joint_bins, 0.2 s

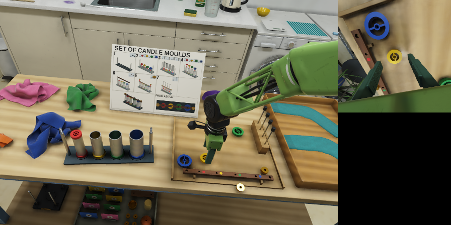R joints 5 39 104 0 37 -63, 839 -69 53, 0 0 -100, 84 -54 -1, 66. Torso joints 570. Base. Camera 475 374 760, 60 -41 -68, -50 -86 8

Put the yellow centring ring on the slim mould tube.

128 129 129 128 126 128 162 128 128 128 128
